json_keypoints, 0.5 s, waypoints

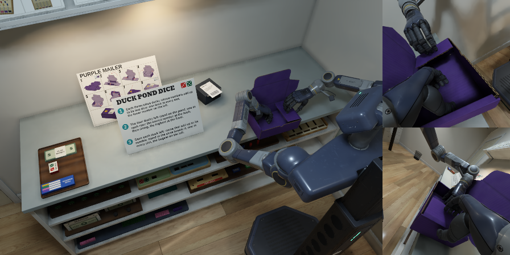R 492 -137 82, 2 30 -95, 7 95 30, 50, tips 15 14 125, 21 80 125, 4 79 125, -13 80 121, -28 82 109. L 515 17 19, -16 -3 -99, -1 100 -3, 51, tips 15 -14 125, 21 -79 125, 4 -80 125, -13 -80 121, -27 -81 110. Base. Camera -353 751 1290, 60 -22 -77, -36 -93 -1
{"right": {"points": [490.5, -172.8, 196.3, 490.0, -170.3, 71.2, 494.7, -103.2, 92.4], "thumb": [15.3, 14.2, 124.8], "index": [21.3, 80.4, 125.1], "middle": [4.3, 79.0, 124.9], "ring": [-12.7, 79.7, 121.2], "little": [-27.6, 81.9, 109.1]}, "left": {"points": [535.1, 20.3, 137.1, 515.0, 52.0, 17.7, 515.8, -18.8, 19.8], "thumb": [14.9, -13.9, 124.6], "index": [20.7, -79.5, 125.4], "middle": [4.0, -80.0, 125.3], "ring": [-12.6, -79.6, 121.3], "little": [-27.3, -81.4, 109.6]}, "base": [0.0, 0.0, 0.000]}

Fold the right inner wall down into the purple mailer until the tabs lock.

{"right": {"points": [498.4, -138.7, 184.6, 496.7, -167.8, 62.9, 501.7, -97.0, 66.7], "thumb": [15.3, 14.1, 124.7], "index": [21.2, 80.0, 125.2], "middle": [3.4, 80.0, 125.9], "ring": [-12.7, 79.5, 121.2], "little": [-27.6, 81.7, 109.1]}, "left": {"points": [535.1, 21.5, 128.6, 513.8, 54.6, 9.5, 514.6, -18.2, 11.4], "thumb": [14.8, -13.0, 124.7], "middle": [3.9, -82.6, 126.7], "ring": [-12.6, -79.5, 121.4], "little": [-27.2, -81.3, 109.6]}}
